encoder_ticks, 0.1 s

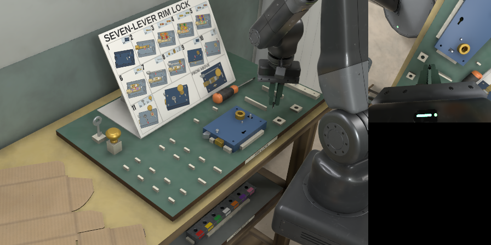R joints 29 30 115 -1 35 -145, 323 -226 909, -1 -1 -100, 90 44 -1, 7. Torso joints 480. Base. Camera -36 885 1694, 40 -68 -61, -85 -52 2
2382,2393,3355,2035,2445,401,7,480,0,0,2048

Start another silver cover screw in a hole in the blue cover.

2303,2377,3392,2044,2421,222,0,480,0,0,2048
